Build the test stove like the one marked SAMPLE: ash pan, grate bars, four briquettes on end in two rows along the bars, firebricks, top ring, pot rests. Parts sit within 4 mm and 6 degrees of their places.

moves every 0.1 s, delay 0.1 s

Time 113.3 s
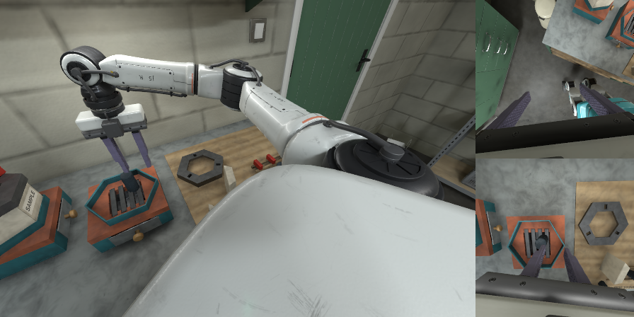C541 R429592344500600500593500536048e500537350 L400526193500600500547500588128e439482133 E438541

R550504511499498499500
R550505512
R550506512500499499500
R550506511
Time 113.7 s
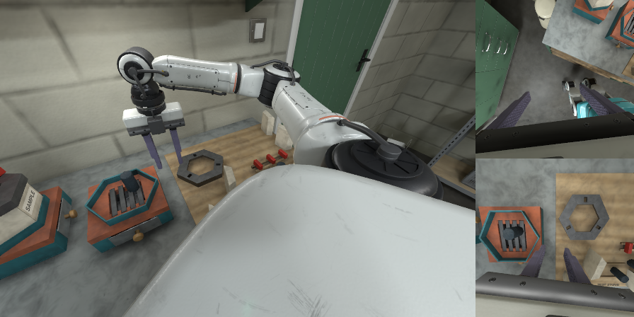C541 R451594349500600500592500538048e522539356 L400526193500600500547500588128e439482133 E438541

R550505511500499500500
R550505511
R550506511499498499500
R550506512
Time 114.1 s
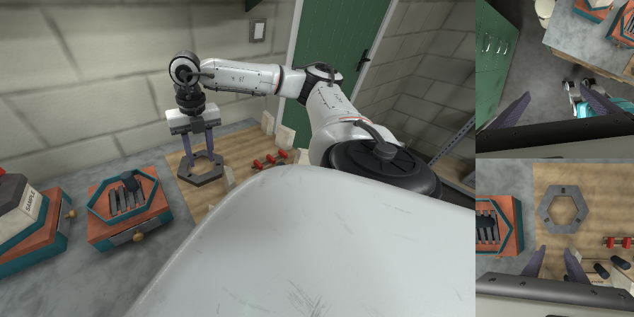C541 R473596354499600500592501539048e545539355 L400526193500600500547500588128e439482133 E438541

R550505512500499499500
R550505511500499499500
R549505511500499500500
R550506512500499500500
